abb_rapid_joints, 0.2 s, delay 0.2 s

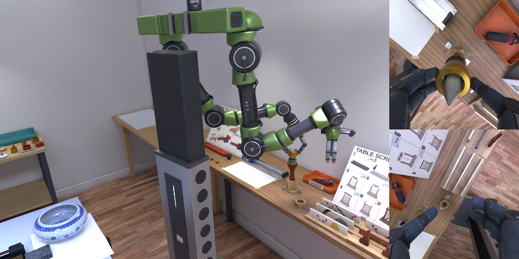R joints 56 -3 124 -138 108 -62, 333 -469 1116, 0 0 -100, -91 -41 0, 49, tips 0 -34 146, 12 33 147, -12 32 147. L joints -48 21 79 9 -66 164, 448 -214 1030, -3 7 -100, 45 -89 -8, 43, tips 0 30 145, 12 -30 146, -12 -30 146. Torso joints 827. Base. Camera -896 -1037 1735, 61 72 -34, 74 -66 -9
T_ROB_R: MoveAbsJ [56.1,-2.6,124.2,-138.0,107.7,-61.9], vmax, fine, tool0;
T_ROB_R: g_MoveTo 49.3;
T_ROB_R: Set_thumb [0.0,-33.8,145.5];
T_ROB_R: Set_index [11.5,32.9,146.6];
T_ROB_R: Set_middle [-11.5,32.3,146.9];
T_ROB_L: MoveAbsJ [-48.5,21.4,79.0,9.2,-65.8,164.0], vmax, fine, tool0;
T_ROB_L: g_MoveTo 43.2;
T_ROB_L: Set_thumb [0.0,30.2,145.1];
T_ROB_L: Set_index [11.5,-30.2,146.2];
T_ROB_L: Set_middle [-11.5,-30.0,146.2];
Set_torso [827.3];
Set_base [0.0,0.0,0.0];

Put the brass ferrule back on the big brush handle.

T_ROB_R: Set_thumb [0.0,-33.4,145.5];
T_ROB_R: Set_index [11.5,33.3,146.9];
T_ROB_R: Set_middle [-11.5,32.7,147.0];
T_ROB_L: MoveAbsJ [-48.5,21.1,76.4,9.5,-62.7,163.4], vmax, fine, tool0;
T_ROB_L: g_MoveTo 28.4;
T_ROB_L: Set_thumb [0.0,10.7,139.8];
T_ROB_L: Set_index [11.5,-13.5,142.2];
T_ROB_L: Set_middle [-11.5,-12.5,141.4];
Set_base [-0.1,0.1,0.0];
